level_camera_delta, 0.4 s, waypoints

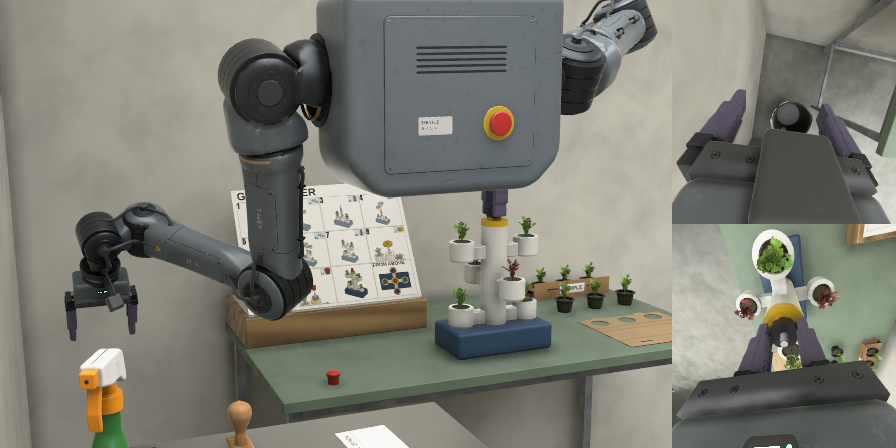R 335 314 1845, 0 100 0, -34 0 94, 34. L -439 473 1546, -14 90 41, 95 0 32, 94. Base. Camera 624, 0 18 98, 100 2 0

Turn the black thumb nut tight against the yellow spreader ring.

R500500500500597500467 L500500500 B500500500
